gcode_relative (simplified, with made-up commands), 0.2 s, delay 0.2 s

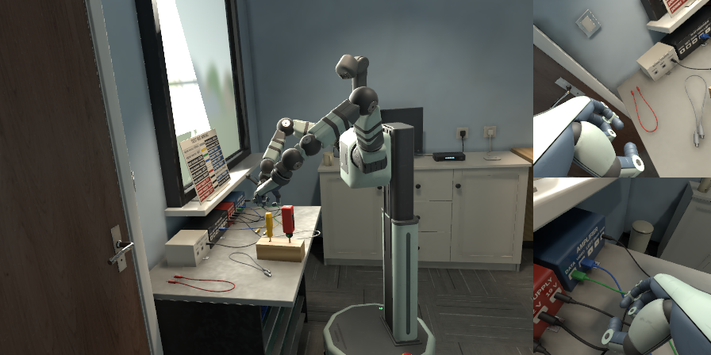R 551 -299 102, 60 1 -80, -37 -89 -28, 8, tips 15 25 90, 15 55 92, 5 36 63, -8 34 56. L 480 379 306, -3 -16 -99, -99 16 0, 13, tips 14 -21 91, 14 -58 92, 6 -37 62, -8 -34 56. Base. Camera 491 1643 739, -1 -97 -25, -100 3 -8

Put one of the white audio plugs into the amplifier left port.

T1 G91 G1 X-1.2 Y3.0 Z1.8 A-0.2 B-0.1 C0.0 S8.8
T2 G91 G1 X-1.5 Y3.7 Z-0.6 A-0.1 B-0.1 C0.0 S14.1
M100 (base) -19.1 28.8 5.2
